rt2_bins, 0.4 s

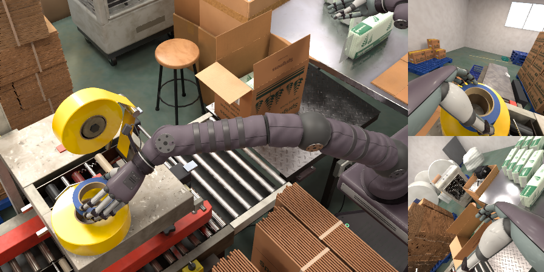R 542 -70 201, 54 75 -39, 66 -66 -36, 114, tips 15 -24 137, 21 109 141, 4 109 141, -13 110 136, -28 111 118. L 455 940 111, 55 49 -68, 58 -81 -11, 100, tips 16 15 140, 21 -96 141, 3 -103 141, -13 -101 136, -27 -99 120. Camera -317 1178 1157, 53 -42 -74, -62 -78 0

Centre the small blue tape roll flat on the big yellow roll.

0 128 128 128 128 128 128 0 128 128 128 128 128 128 128 128 128 128 128 128 128 128 128 126 138 125 128 128 130 65 128 128 128 128 128 128 128 128 128 128 128 128 128 128 128
